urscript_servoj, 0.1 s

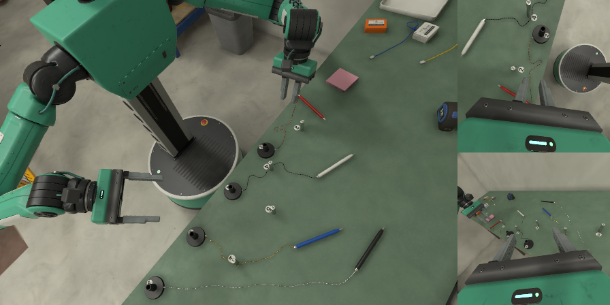R joints 15 71 -3 128 -93 45 5, 544 -294 234, 67 62 -41, 62 -77 -15, 79. L joints 55 38 -42 106 78 -103 150, 575 174 110, 4 -32 -95, -100 -10 -1, 24. Torso joints 599. Camera 875 -269 753, -44 26 -86, 75 63 -20
servoj([0.2619, 1.2446, -0.0475, 2.2376, -1.6260, 0.7877, 0.0940]) # right
rq_move(72) # right
servoj([0.9629, 0.6604, -0.7360, 1.8573, 1.3589, -1.7908, 2.6246]) # left
rq_move(200) # left
set_torso([0.599])

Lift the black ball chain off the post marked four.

servoj([0.5255, 1.1055, -0.2725, 2.2428, -1.7897, 1.0108, 0.1909]) # right
rq_move(93) # right
servoj([0.9847, 0.7604, -0.7430, 1.8550, 1.4334, -1.7641, 2.5708]) # left
